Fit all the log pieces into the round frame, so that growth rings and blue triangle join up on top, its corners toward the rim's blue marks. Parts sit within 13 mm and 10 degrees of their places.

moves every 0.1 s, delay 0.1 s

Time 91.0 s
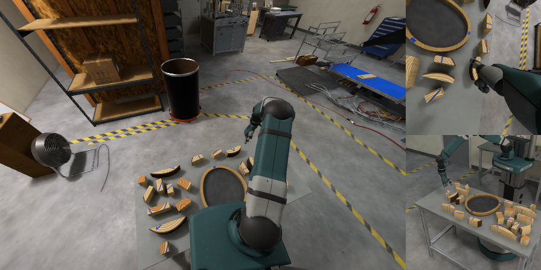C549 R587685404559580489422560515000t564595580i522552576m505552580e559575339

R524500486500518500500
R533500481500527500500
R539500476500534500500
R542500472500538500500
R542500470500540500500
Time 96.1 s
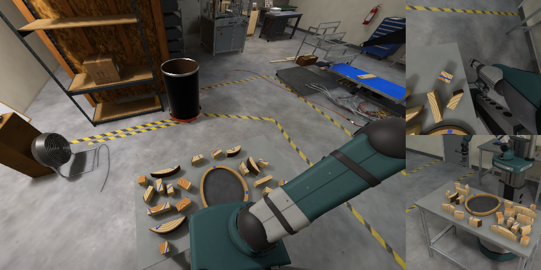C549 R630685323451580536563561452000t564595580i522552576m505552580e590553293

R501500500
R500500500500500500500
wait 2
Rt509497495
hold
Rt508496496
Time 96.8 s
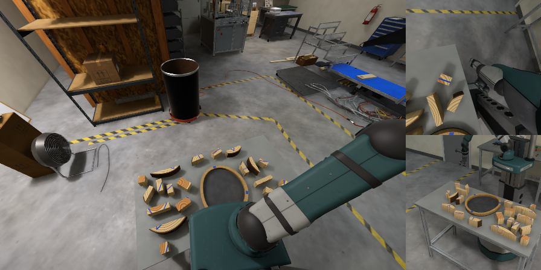C549 R631685322453580537563560450000t566595579i522552576m505552580e590553292

Rt508495497
Rt508494498
Rt508494498
Rt508493498
Rt508493497
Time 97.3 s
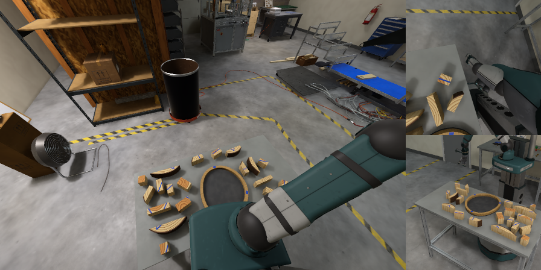C549 R631685322453580537563560450000t580587573i522552576m505552580e590553292

Rt509492497
Rt509492497
Rt509491496
Rt509491496
R499500500t509491495
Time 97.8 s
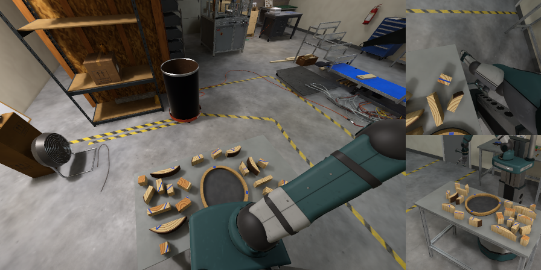C549 R631685322453580537563560450000t592576569i522552576m505552580e590553292

R493501498500498500500t508491495
R484503495500495500500t508491494
R472505492500491500500
R460507489500487500500
R451510489500482500500
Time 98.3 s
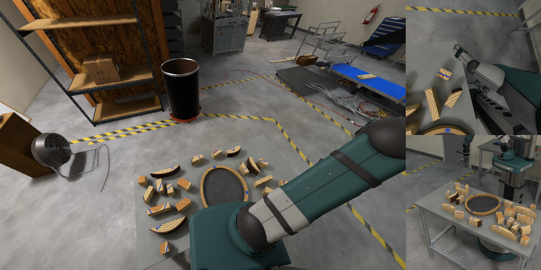C549 R624687320450580534566560455000t605563561i522552576m505552580e588552292

R446513492500476500500
R447514500500470500500
R453515509500466500500
R459515520500463500500
R463514528499461501500t501500499
